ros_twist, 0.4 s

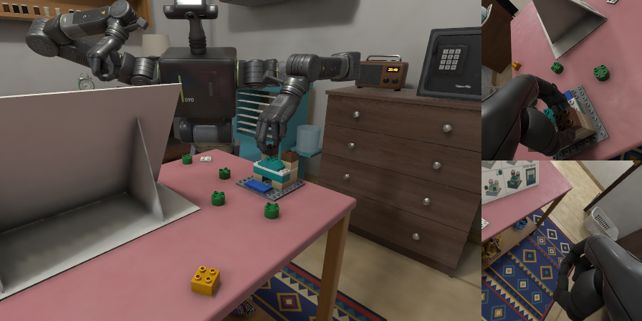R 357 -240 233, -1 0 -100, 87 -50 -1, 0, tips 18 42 104, 20 52 106, 7 44 66, -10 42 59, -21 40 53. L 534 255 90, -1 0 -100, -74 67 1, 26, tips 15 -25 124, 24 -66 125, 6 -66 125, -10 -43 56, -22 -42 51. Base. Camera 1223 198 317, -93 -3 -36, -3 100 0

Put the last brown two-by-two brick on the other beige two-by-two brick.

right_twist: {linear: {x: -0.001, y: 0.000, z: 0.000}, angular: {x: 0.00, y: 0.00, z: 0.00}}
right_gripper: {position: 0.000}
right_thumb: {thumb_x: -0.003, thumb_y: -0.018, thumb_z: 0.011}
right_index: {index_x: -0.002, index_y: 0.015, index_z: 0.011}
right_middle: {middle_x: 0.000, middle_y: 0.000, middle_z: -0.009}
right_ring: {ring_x: 0.000, ring_y: 0.003, ring_z: -0.009}
right_little: {little_x: -0.001, little_y: 0.003, little_z: -0.006}
left_twist: {linear: {x: 0.000, y: 0.000, z: 0.000}, angular: {x: 0.00, y: 0.00, z: 0.00}}
left_gripper: {position: 0.031}
left_thumb: {thumb_x: -0.003, thumb_y: 0.047, thumb_z: 0.011}
left_index: {index_x: 0.003, index_y: -0.024, index_z: 0.006}
left_middle: {middle_x: 0.002, middle_y: -0.024, middle_z: 0.006}
left_ring: {ring_x: 0.000, ring_y: 0.000, ring_z: 0.000}
left_little: {little_x: 0.000, little_y: 0.000, little_z: 0.000}
cmd_vel: {linear: {x: 0.000, y: 0.000}, angular: {z: -0.002}}
